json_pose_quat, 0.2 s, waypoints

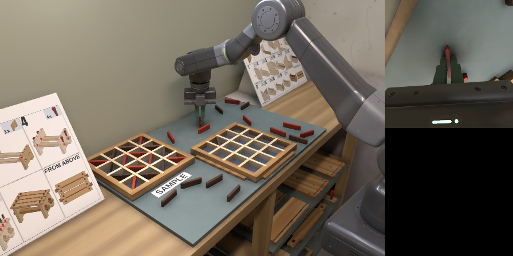R 736 -4 28, 0 0 -100, -65 -76 0, 7. Base. Camera -85 767 575, 66 -59 -46, -67 -74 -1
{"arm": {"position": [0.736, -0.004, 0.028], "rotation": [0.000, -0.937, 0.348, 0.001], "gripper": 0.007}, "base": [0.000, 0.000, 0.000]}

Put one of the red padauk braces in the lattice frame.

{"arm": {"position": [0.714, -0.009, 0.073], "rotation": [-0.001, -0.937, 0.348, -0.001], "gripper": 0.000}}
